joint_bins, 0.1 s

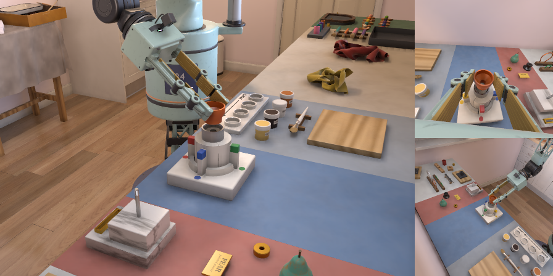R joints 16 42 135 109 53 4, 716 70 194, 50 64 -58, 79 -61 0, 54. Torso joints 153. Base. Camera 1586 12 558, -89 5 -46, 6 100 0

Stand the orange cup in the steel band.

128 129 128 129 128 127 70 128 128 128 128
